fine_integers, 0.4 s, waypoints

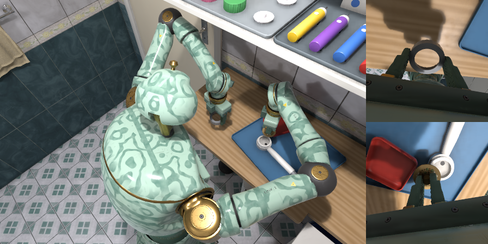R 510 -24 83, 0 0 -100, -81 -58 0, 13. L 363 132 84, -1 1 -100, 17 -99 -1, 61. Base. Camera 48 -398 931, 17 56 -81, 89 -44 -11
50961,-2443,8291,27937,-14332,-34,1263,36306,13210,8442,-31182,-2618,91,6112,0,0,0

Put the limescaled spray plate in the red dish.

57779,1359,6785,27973,-14357,-62,0,36372,13249,8403,-31194,-2618,110,4993,8,-14,2
